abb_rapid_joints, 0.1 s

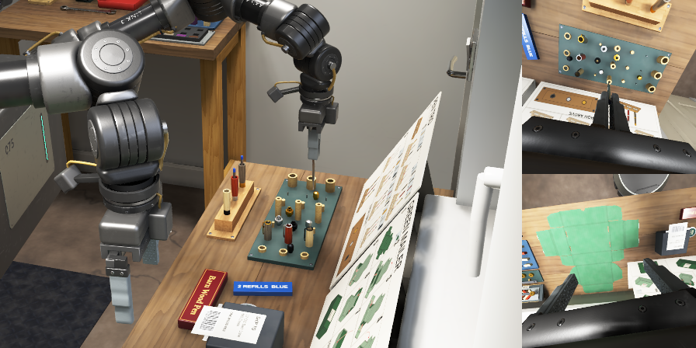R joints -20 146 30 92 -84 51 121, 459 -425 382, 0 0 -100, 0 100 0, 110. L joints 119 25 -127 74 -74 32 127, 620 313 184, 0 0 -100, 12 99 0, 5. Torso joints 672. Base. Camera 726 -1231 1022, -12 86 -50, 99 14 1
T_ROB_R: MoveAbsJ [-20.4,146.5,30.0,91.8,-83.8,51.0,120.6], vmax, fine, tool0;
T_ROB_R: g_MoveTo 110.0;
T_ROB_L: MoveAbsJ [119.4,25.1,-127.4,73.5,-74.3,32.0,127.4], vmax, fine, tool0;
T_ROB_L: g_MoveTo 4.6;
Set_torso [671.7];
Set_base [0.0,0.0,0.0];

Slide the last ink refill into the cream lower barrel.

T_ROB_R: MoveAbsJ [-20.3,146.6,30.0,91.7,-83.9,51.2,120.5], vmax, fine, tool0;
T_ROB_L: MoveAbsJ [125.3,29.8,-125.8,88.8,-74.0,30.6,136.8], vmax, fine, tool0;
T_ROB_L: g_MoveTo 0.0;
Set_torso [670.8];
Set_base [-0.1,0.0,0.0];
